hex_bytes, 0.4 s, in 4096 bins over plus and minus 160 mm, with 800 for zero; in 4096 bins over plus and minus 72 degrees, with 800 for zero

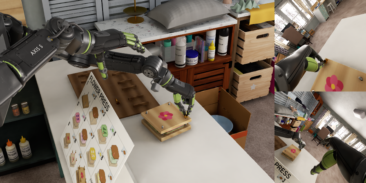R -62 453 864, 34 91 26, 72 -42 55, 96, tips 15 -12 123, 21 106 124, 4 107 125, -13 107 122, -28 105 102. L 158 798 1096, 13 99 -1, -98 13 15, 0, tips 16 -41 124, 17 -53 126, 6 -45 63, -10 -43 56, -22 -41 51. Base. Camera 870, -2 54 84, 100 4 0

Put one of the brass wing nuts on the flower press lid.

8008008008008008000008008008008008008008008008008008008008008008007F27FE7FD800800800FFF800800800800800800800800800800800800800800800800800800
